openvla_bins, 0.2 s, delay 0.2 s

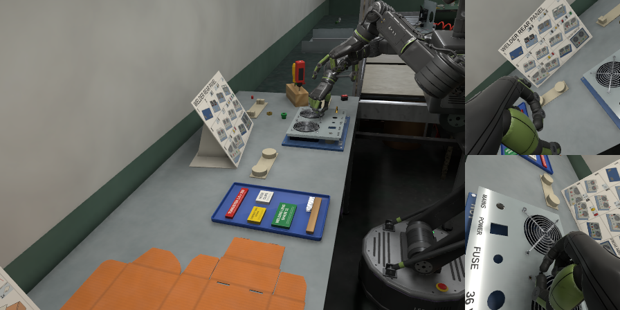R 390 -181 1593, 4 90 44, -77 31 -56, 0, tips 18 35 106, 19 54 108, 6 43 70, -10 41 62, -21 40 56. L 362 -261 1206, 8 88 47, 93 10 -35, 61, tips 14 -6 125, 19 -31 88, 4 -132 119, -9 -33 68, -19 -34 62. Base. Camera 690, -7 -88 -47

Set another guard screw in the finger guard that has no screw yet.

129 131 129 125 130 125 2 128 128 128 128 128 128 128 128 128 128 128 128 128 128 128 128 128 128 128 128 128 162 128 128 128 128 128 128 128 128 128 128 128 128 128 128 128 128 128 128
